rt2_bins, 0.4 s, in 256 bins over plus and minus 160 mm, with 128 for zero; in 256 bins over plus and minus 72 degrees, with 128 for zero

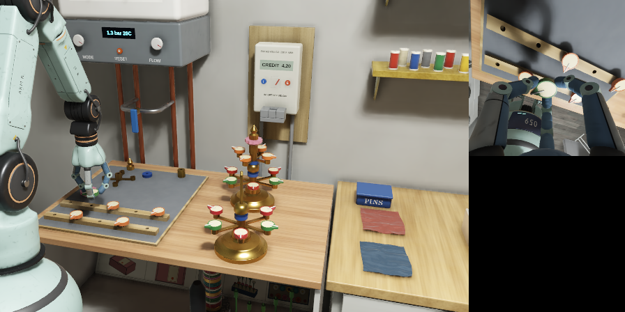R 321 20 96, 0 1 -100, -11 -99 -1, 30, tips 0 -23 146, 19 11 146, -20 12 147. Base. Camera -695 -660 676, 90 23 -38, 25 -97 0

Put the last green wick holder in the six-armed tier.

0 149 47 137 128 128 76 229 128 129 128 128 128 128 129 128 128 128 128 128
